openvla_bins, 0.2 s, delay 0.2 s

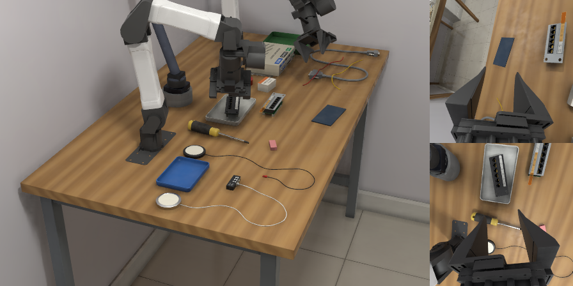R 47 -166 1858, 2 58 82, 100 3 -5, 64. L 318 -284 2045, 19 92 -33, -76 36 55, 60. Camera 929, -2 -87 -50

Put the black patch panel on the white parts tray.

done
